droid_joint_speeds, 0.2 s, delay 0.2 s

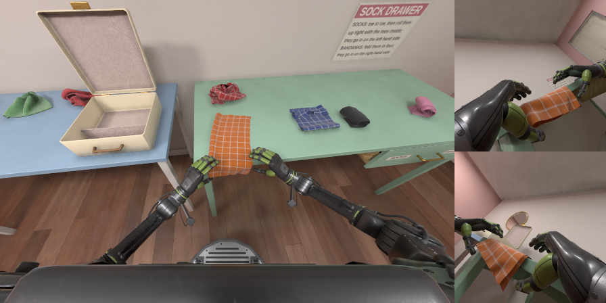R joints 23 44 -59 77 13 56 33, 458 -117 176, 45 83 -34, 16 30 94, 80, tips 15 -1 124, 21 94 125, 4 95 125, -13 95 122, -28 96 107. L joints -5 29 -32 96 -1 32 23, 424 60 169, 67 -64 -37, -26 26 -93, 85, tips 15 3 124, 22 -97 126, 4 -97 125, -13 -97 122, -28 -97 106. Torso joints 396. Base. Head 0 52. Camera 96 -1 720, 62 0 -79, 0 -100 0

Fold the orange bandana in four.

[0.04, -0.05, -0.01, -0.04, -0.01, -0.02, 0.02, 0.17, 0.000, 0.000, 0.000, 0.000, 0.000, 0.000, 0.000, 0.000, 0.000, 0.000, 0.000, 0.000, 0.000, 0.000, 0.000, 0.05, -0.02, -0.02, -0.03, 0.00, -0.01, 0.01, 0.12, 0.000, 0.000, 0.000, 0.000, 0.000, 0.000, 0.000, 0.000, 0.000, 0.000, 0.000, 0.000, 0.000, 0.000, 0.000, 0.000, 0.000, 0.000, 0.00, 0.00, 0.00]
